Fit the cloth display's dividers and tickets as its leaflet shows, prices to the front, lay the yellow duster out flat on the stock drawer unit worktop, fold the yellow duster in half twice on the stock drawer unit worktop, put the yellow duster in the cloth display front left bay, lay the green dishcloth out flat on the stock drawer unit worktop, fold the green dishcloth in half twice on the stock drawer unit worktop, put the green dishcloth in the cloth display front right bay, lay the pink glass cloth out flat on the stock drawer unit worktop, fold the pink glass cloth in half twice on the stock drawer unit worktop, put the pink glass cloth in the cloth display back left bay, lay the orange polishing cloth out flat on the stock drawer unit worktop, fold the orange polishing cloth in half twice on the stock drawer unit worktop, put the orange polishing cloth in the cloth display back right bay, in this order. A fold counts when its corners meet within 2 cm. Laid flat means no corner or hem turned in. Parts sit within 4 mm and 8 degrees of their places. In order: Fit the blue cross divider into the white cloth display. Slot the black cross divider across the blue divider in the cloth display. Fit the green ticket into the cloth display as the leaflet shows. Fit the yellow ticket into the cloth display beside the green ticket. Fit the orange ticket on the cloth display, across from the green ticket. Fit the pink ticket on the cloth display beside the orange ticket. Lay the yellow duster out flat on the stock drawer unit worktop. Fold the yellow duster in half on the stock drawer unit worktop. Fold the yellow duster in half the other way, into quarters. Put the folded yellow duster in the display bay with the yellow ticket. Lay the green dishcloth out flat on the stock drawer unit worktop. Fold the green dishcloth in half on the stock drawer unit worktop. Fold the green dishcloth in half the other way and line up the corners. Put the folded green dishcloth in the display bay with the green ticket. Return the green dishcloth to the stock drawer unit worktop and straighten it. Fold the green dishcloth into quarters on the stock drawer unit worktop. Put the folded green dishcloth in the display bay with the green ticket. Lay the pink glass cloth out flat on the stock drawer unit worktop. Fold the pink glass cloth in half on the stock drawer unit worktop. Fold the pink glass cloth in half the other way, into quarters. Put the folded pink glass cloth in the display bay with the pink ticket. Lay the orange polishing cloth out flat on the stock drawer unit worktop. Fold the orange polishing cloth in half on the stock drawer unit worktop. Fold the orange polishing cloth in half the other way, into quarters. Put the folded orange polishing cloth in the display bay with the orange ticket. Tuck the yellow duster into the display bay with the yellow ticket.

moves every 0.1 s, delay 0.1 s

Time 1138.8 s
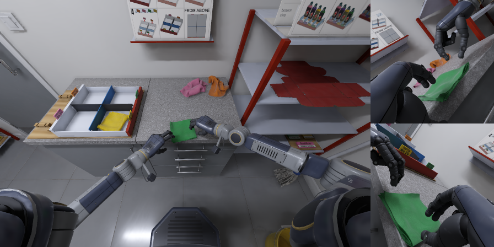C552 R513645350461586533434449555024t515528625i524566625m506566625r490540566l478539560e610599272 L479653338542574553455568442068t515494624i524412625m506411625r490460566l479461560e401617234 E500552

R506503485505507506500t500489500i500511500m500510500 L505500501500501500500
R506504486504507505500t500498500i500502500m500502500 L504501501t500501500
R503508490503506503500t500491500i500509500m500509500 L504503500
R500513494502504502500t500498500i500502500m500502500 L504504500
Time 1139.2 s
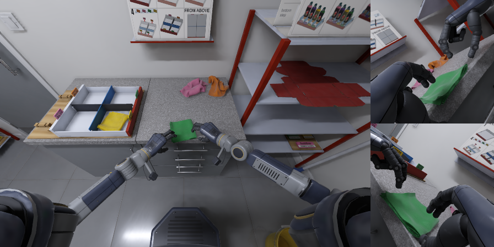C552 R516647346459581542444441558037t515521625i524573625m507573625r490540566l478539560e608608259 L480653338542574553454568442070t515496624i524411625m506411625r490460566l479461560e401617236 E500552

R498516496502503501500t500490500i500510500m500510500 L504505501
R498515497502503501500t500498500i500502500m500502500 L503505502
R499512497501503501500t500490500i500509500m500509500 L502504501
R499508497500502501500t500491500i500509500m500509500 L502502500
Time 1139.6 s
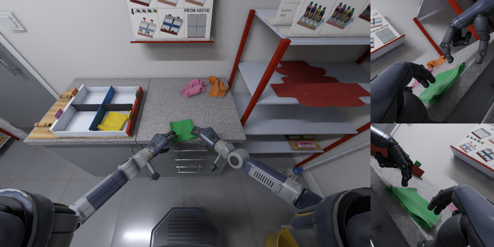C552 R515654344459579546448438559053t515513625i524581625m507581626r490540566l478539560e604613253 L482656339542574553454568442070t515496624i524411625m506411625r490460566l479461560e404619236 E500552

R500503498i500508500 L501501499
R500501498
R500500499 L500500499
hold
R500500499 L500500499
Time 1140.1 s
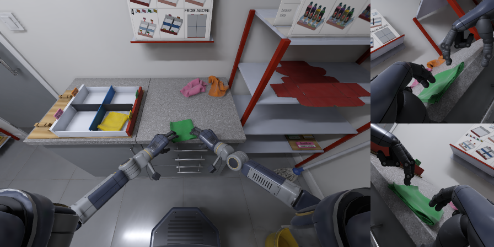C552 R515655344459578547449438560069t515505625i524589625m507589626r490540566l478539560e604613253 L482656339542574553454568442070t515496624i524411625m506411625r490460566l479461560e404620237 E500552

R500503499 L500503499
R500507499 L500506500
R500509500 L500508500
R500509500 L500508499
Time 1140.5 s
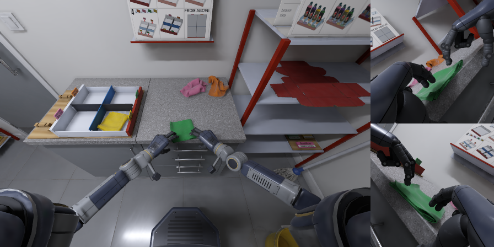C552 R515657344459579547449438560070t515505625i524589625m507589626r490540566l478539560e605613255 L482658340542574553454568442070t515496624i524411625m506411625r490460566l479461560e405620237 E500552

R501506499 L500505499
hold
hold
hold
hold
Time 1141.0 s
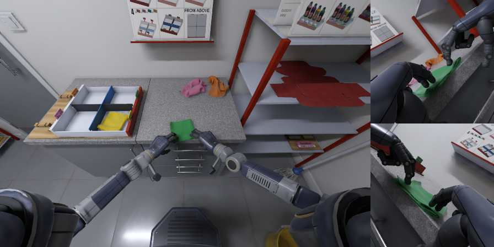C552 R515659344459579547449438560070t515505625i524589625m507589626r490540566l478539560e605612257 L482660340542574553454568442070t515496624i524411625m506411625r490460566l479461560e407621236 E500552

hold
R499501499 L500501499
R499502499 L500503499
R500502499 L500503499
R501502499 L500502499
R500502499 L500501499
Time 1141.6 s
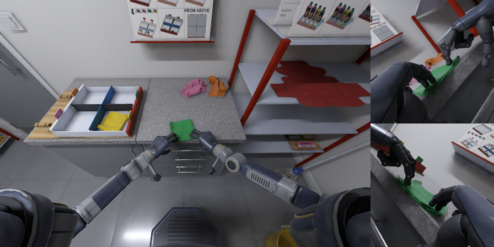C552 R515660344459578547449438560070t515505625i524589625m507589626r490540566l478539560e605611258 L482661340542574553454568442070t515496624i524411625m506411625r490460566l479461560e407622236 E500552

R500502499 L500501499
R500502496 L500501499
R501502494 L500502498
R501501493
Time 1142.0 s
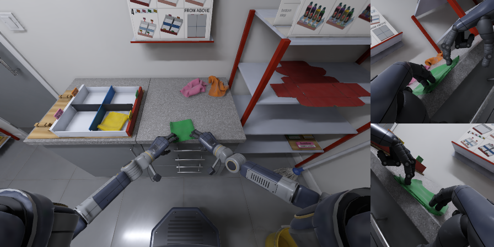C552 R515661344459578547449438560071t515505625i524590625m507591625r490540566l478539560e606611257 L482662339542573553454568442070t515496624i524410625m506410625r490460566l479461560e408622236 E500552

R501501492m500498499 L500501498m500501501
R500501492i500498500 L500501498500500500500i500501501
R500501492m499497500 L500501498i500502501
R500501492
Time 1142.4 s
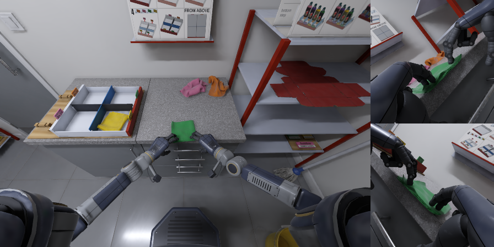C552 R515661341459578547449438560071t515505625i524591625m506591625r490540566l478539560e606612254 L482662339542573553454568443072t515496624i524409625m506409626r490460566l479461560e408622235 E500552

R501501493 Lm500503500
R500501495i500497500m500497500
R500501498m500496500 Li500502500m500504500
hold
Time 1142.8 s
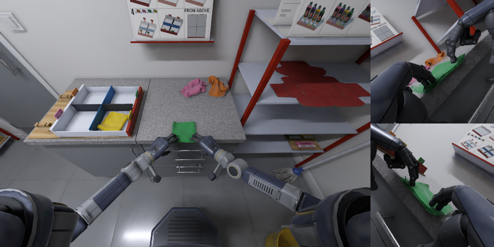C552 R515661339459578547449438559070t515505625i524589625m506590625r490540566l478539560e606612253 L483662339543573553455568443071t515496624i524410626m506409626r490460566l479461560e408622235 E500552

Ri500498501 Li500503500
Rm501496501
Rt500502499i500494500m501494500 Lt500495500i500504499m500505499
R499498500499501499500t500503500i500496500 L501498500t500494501i500504500m500505500
R497495502499501498500t500506500i500493500m500491500 L503495502t500491500i500508500m500509500
R496494503t500501500i500499500m500499500 L503494502t500495500i500506500m500511500
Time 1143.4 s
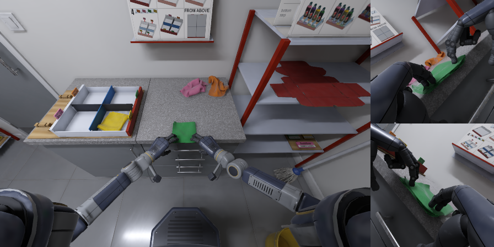C552 R515661339460578547449438560066t515506624i524587625m507588625r490540566l478539560e605613251 L483662339543573553454568443065t515492624i524413625m506411625r490460566l479461560e408622235 E500552

R496495503t501506500i500498500m500499500r500500499l500500499 L503494502t500493500i500508500m500512500
R497495502t500502500i500497500m500496500l501500500 L503495502t500498500i500504500m500505500
R497495502t500510500i500489500m500488500 L503495502t500495500i500503500m500501499r500500499l500500499
R496494502t500511500i500488500m500488500 L503494501t500499500i500503500m500504500r500501500
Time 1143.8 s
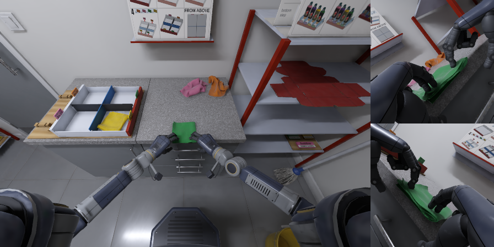C552 R514659340461579547449439560057t515511625i524583626m507584625r490540566l479539559e602616248 L484659340542573553454568442048t515485624i524421625m506423626r490460566l479461560e407622237 E500552

R496495501t500511500i500488500m500488500 L503494501t500491500i500511500m500512500r500500501
R497496501t500510500i500487500m500488500 L503495501t500489500i500512500r500500501
R497496501t500510500i500487500m500488500 L503496500t500489500i500512500m500512500
R498496500t500511500i500493500m500489500 L502496500t500489500i500512500m500511500
